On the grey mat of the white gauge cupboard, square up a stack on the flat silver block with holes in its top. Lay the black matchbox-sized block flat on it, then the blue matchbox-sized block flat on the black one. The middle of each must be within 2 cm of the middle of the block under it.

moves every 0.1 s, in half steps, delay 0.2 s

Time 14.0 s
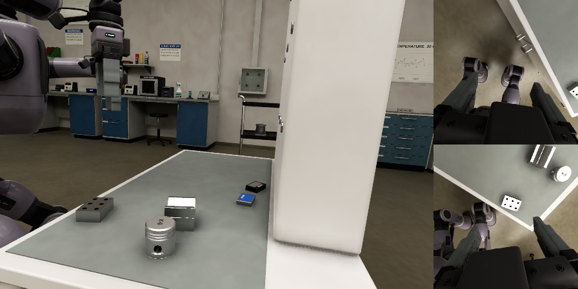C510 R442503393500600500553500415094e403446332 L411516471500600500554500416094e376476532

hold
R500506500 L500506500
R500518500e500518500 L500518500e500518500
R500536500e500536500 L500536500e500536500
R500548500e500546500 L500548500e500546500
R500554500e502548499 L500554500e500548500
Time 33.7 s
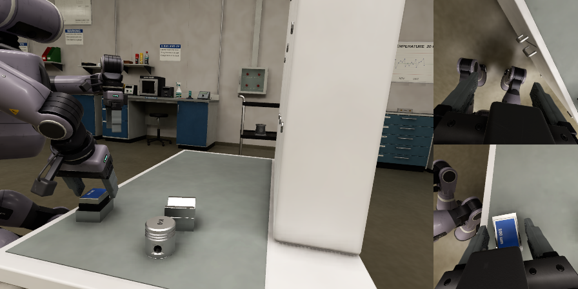C510 R438556385500582557600500501064e385473323 L411534471500600500554500416094e376493532

R495448489
R490430480500500500520
R485422472e436502502
R484422465e434530494
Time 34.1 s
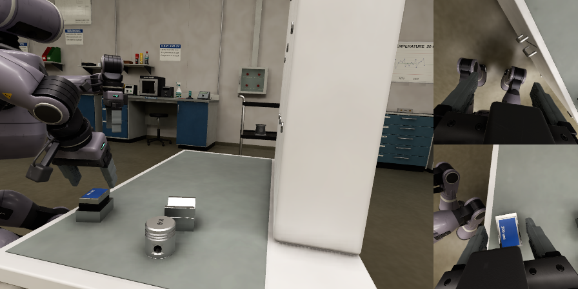C510 R437546383500582557600500500084e377470323 L411534471500600500554500416094e376493532

R483432464e443544489
R484444465e457544491
R489462474e477534494
R493476481e487524496
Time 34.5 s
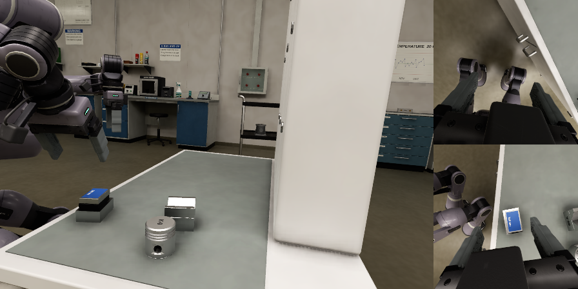C510 R433531375500582557600500500084e365477322 L411534471500600500554500416094e376493532

R495488491
hold
hold
hold
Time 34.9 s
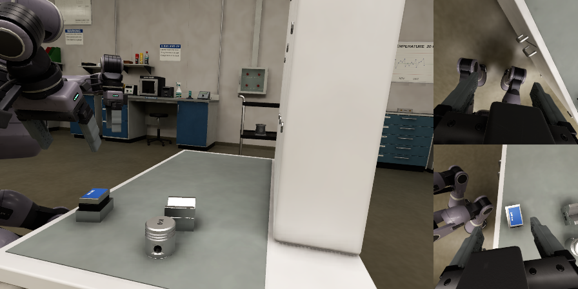C510 R432527373500582558600500500084e363481321 L411534471500600500554500416094e376493532

hold
hold
hold
hold
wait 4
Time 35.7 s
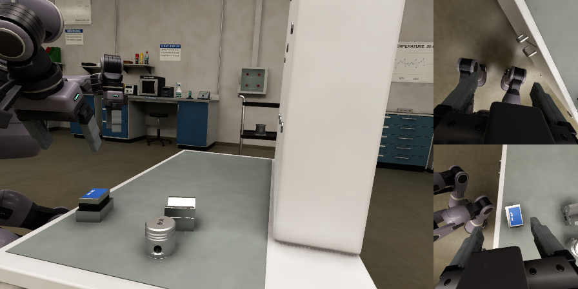C510 R432528373500582558600500500084e363480321 L411534471500600500554500416094e376493532

hold
hold
hold
hold
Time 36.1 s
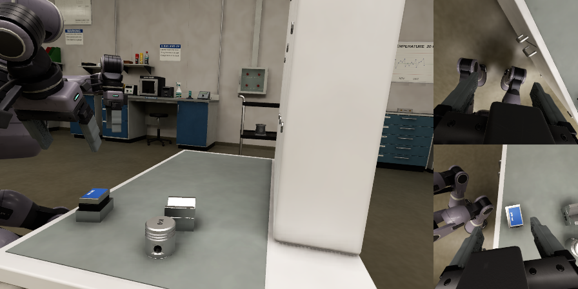C510 R432528373500582558600500500084e363480321 L411534471500600500554500416094e376493532

hold
hold
hold
hold
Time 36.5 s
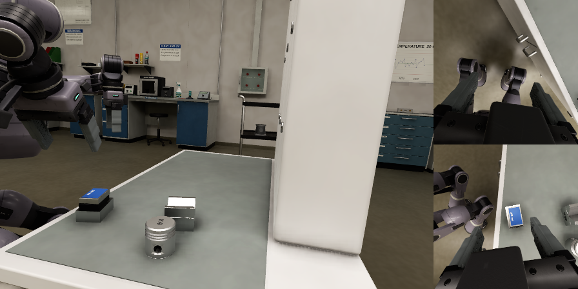C510 R432528373500582558600500500084e363480321 L411534471500600500554500416094e376493532

done
